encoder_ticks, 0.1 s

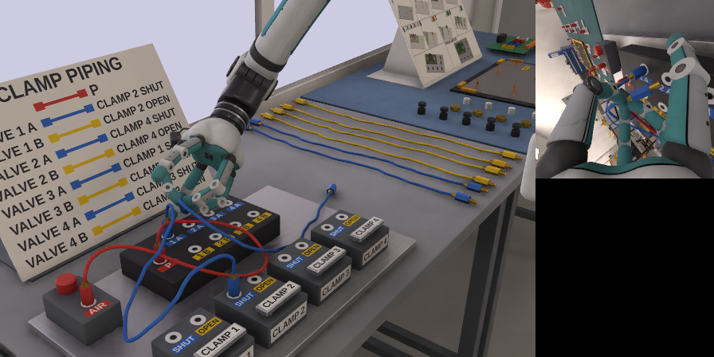R joints -10 61 83 68 62 109, 617 305 108, -13 81 -57, -88 -36 -31, 2, tips 0 -10 133, 89 -29 145, 7 7 133, -4 5 132, -89 -29 145. Torso joints 802. Base. Camera -2 843 558, 57 -69 -45, -77 -64 -1
1938,2739,2996,2827,2756,3287,2,0,-10,133,89,-29,145,7,7,133,-4,5,132,-89,-29,145,802,0,0,2048

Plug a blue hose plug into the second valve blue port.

1938,2739,2996,2827,2756,3287,0,0,-4,128,89,-29,146,3,4,129,-1,1,128,-89,-29,145,802,0,0,2048
